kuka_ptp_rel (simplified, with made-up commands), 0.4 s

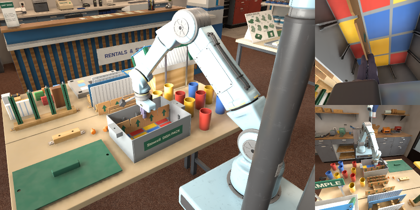R joints -11 39 4 101 -16 46 92, 567 128 96, 0 0 -100, -100 -6 0, 2. Torso joints 511. Base. Camera -241 535 661, 75 -44 -50, -53 -85 -3

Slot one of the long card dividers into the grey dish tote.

PTP_REL {A1 -0.30, A2 2.50, A3 -0.40, A4 0.57, A5 0.95, A6 -3.63, A7 1.08}
GRIP(0.0)
